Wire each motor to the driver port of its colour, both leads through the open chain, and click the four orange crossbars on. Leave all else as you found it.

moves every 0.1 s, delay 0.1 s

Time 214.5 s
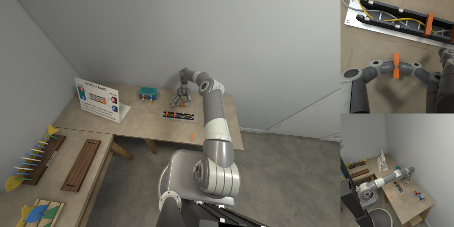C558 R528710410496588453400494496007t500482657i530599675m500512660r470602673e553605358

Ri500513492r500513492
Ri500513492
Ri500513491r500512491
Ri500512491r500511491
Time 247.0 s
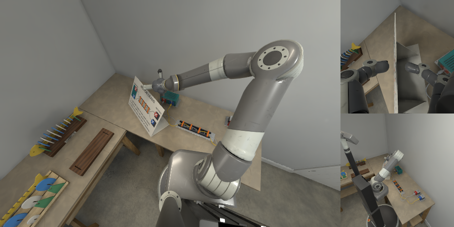C558 R468645400436563543576547544033t500471658i530624657m500527660r470620661e575542321

R547492484487507488500
R548497484487506487500r500503497e494476466
R548499485486506486500e491480471
R548499484486506485500r500503497e488482475
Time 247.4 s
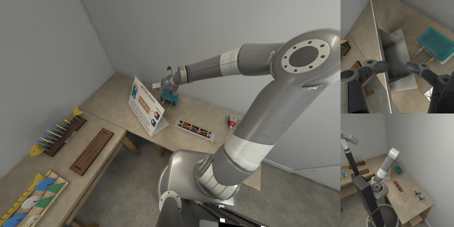C558 R489643393454581535588539527033t500471658i530624657m500527660r470618662e572530305

R548499484487505485500r500503497e486485479
R549500484487504485500r500503497e485489484
R549500485486503485500r500503497e486492490
R548500485486503484500r500504496e489495496
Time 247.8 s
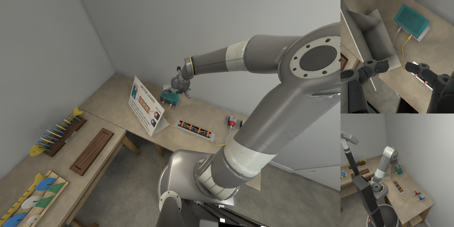C558 R511643386475595520596522515033t500471658i530624657m500527660r470616664e567525297

R548500485486502484500
R545500486487501485500r500506495
R536500489490501487500
R525501492493500491500
